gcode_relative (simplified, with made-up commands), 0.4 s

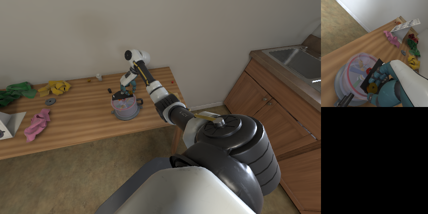R 565 -282 143, -1 0 -100, 34 94 -1, 18, tips 13 30 124, 24 63 126, 6 63 125, -10 41 65, -21 39 59. Base. Head -43 53. Camera 48 -55 690, 44 -41 -80, -68 -73 0

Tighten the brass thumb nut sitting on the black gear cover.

G91 G1 X-0.3 Y0.4 Z0.2 A0.2 B-0.3 C-45.6 S2.5
M100 (thumb) 1.6 3.5 -0.8
M100 (index) 0.1 -3.0 -0.3
M100 (middle) 0.0 -2.8 -0.6
M100 (ring) 0.0 0.0 -2.3
M100 (little) 1.0 1.0 -2.8
